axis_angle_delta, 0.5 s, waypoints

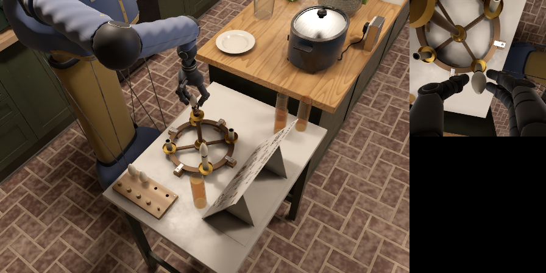R 554 -65 164, 1 0 -100, -100 -3 -1, 35, tips 0 -30 177, 15 27 178, -15 28 178. Base. Camera 1180 -1000 1255, -34 54 -77, 88 46 -7

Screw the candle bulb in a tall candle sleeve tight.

position: -0.2 0.2 0.0; rotation: -0.01 0.00 1.00 56.5; gripper: 3.5; thumb: 0.0 0.0 0.0; index: 0.0 0.0 0.0; middle: 0.0 0.0 0.0
base: 0.0 0.0 0.0
